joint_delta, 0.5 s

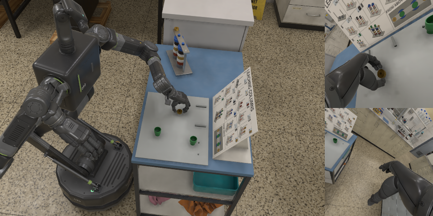R joints 121 89 -61 119 -81 107 -148, 302 -401 426, 0 0 -100, 100 0 0, 96, tips 15 -12 123, 21 106 124, 4 106 125, -13 107 122, -28 104 102. L joints 50 39 -62 108 21 -92 81, 498 197 29, 0 0 -100, -90 -43 0, 34, tips 15 -22 124, 24 -71 125, 6 -72 125, -10 -40 66, -21 -39 59. Torso joints 259. Base. Camera 708 -855 1283, -18 63 -76, 95 32 3

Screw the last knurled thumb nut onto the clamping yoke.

L496498498495494506502490t500493500i500506499m500505500r500500500l501500500 B500500500
